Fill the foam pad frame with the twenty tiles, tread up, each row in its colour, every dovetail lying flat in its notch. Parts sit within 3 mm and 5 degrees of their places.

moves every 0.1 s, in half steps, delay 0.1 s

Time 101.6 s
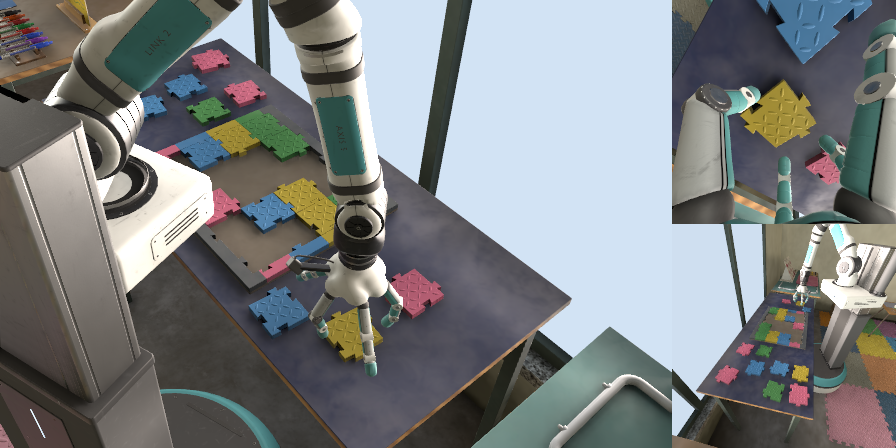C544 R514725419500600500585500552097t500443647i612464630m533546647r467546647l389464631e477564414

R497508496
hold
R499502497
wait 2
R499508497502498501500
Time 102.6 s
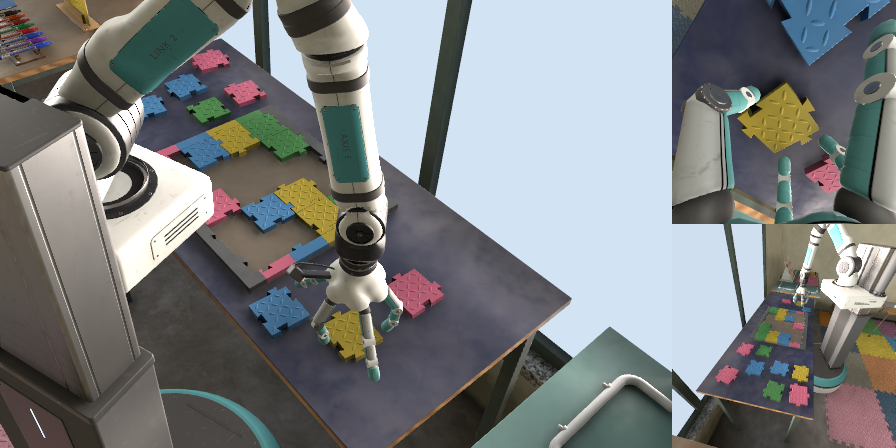C544 R514728419499600499583501555097t500443647i612464630m533546647r467546647l389464631e481567414

R497514496502496501500
R497506496t500505500m497496500r503496500
Rt500501499m499499499r500499499
Rt500503499i498500502m498498499r501498499l501500501
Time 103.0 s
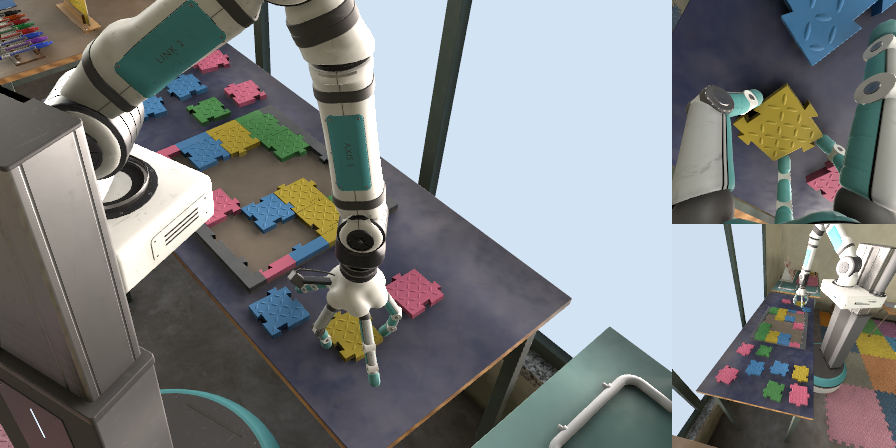C544 R514732419499600499583501555088t500448647i612464630m531542647r470542647l388463629e483570414

Ri496501503l502501502
Rt500503500i496501504l503501503
R499500497m499498500
R499490497i497501503r501498500
R498480499501500498500i499500500
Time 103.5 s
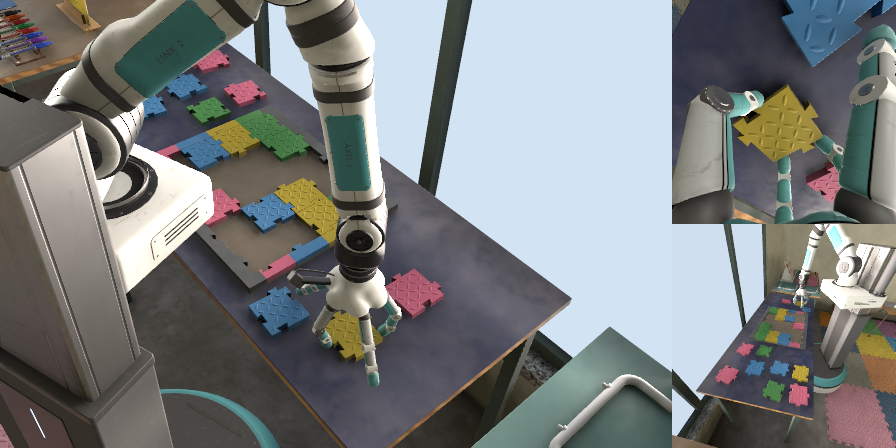C544 R514731419499600499583501555086t500449647i609465633m530542646r470542646l390464632e483570414

R496466500503502499500
R493456508503504499500
R486456529503510499500t500502500m499497500r501499500l501500501
R473466554502520501500t500502500r501499500
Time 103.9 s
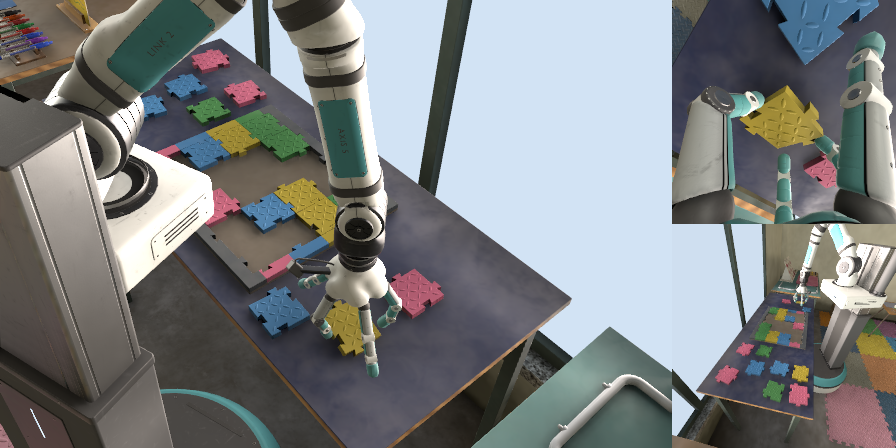C544 R514724420500600499584500554084t500450647i605466636m530541646r470540646l391464632e477564415

R463480580502530501500t500502500
R454492600502538501500t500503500r501499500
R447498612502542501500
R444500618503544499500m498497500r501499500
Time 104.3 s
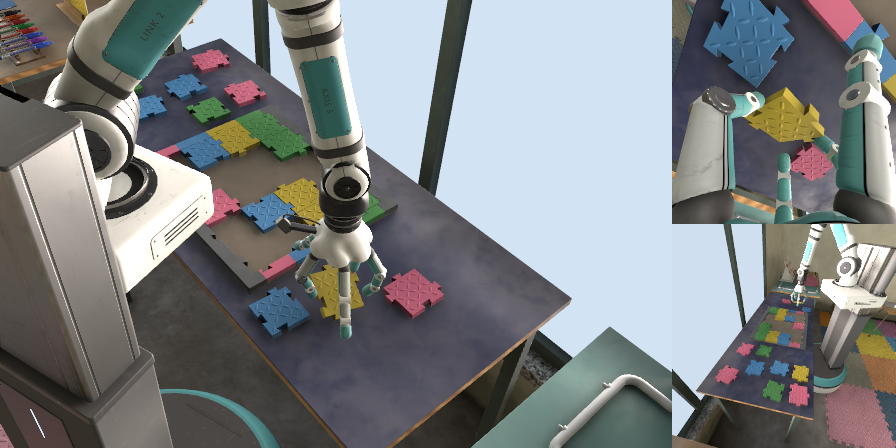C544 R507719437500600499594500535083t500451647i604466637m530541647r471539646l391464633e470559425

R444500618503544499500r501499500
R446500619502544501500
R446500619504544502500i505499496l499500499
R446500619504544500500
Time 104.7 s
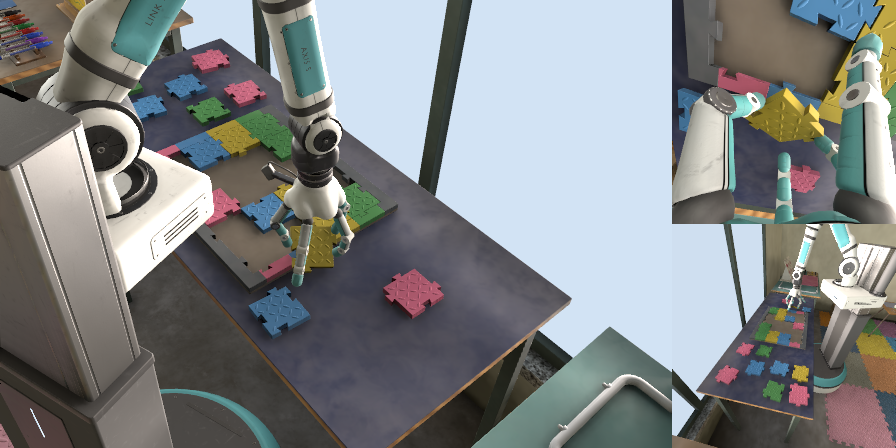C544 R495719463500600499600500503081t500452647i604466637m529540647r472539646l392464633e463558441

R448500620503546499500i505498495m499498499
R448500620502546501500t500501499i505498496l497499498
R447500621504544502500r499501500
R445502620504544502500m499499500l497499497
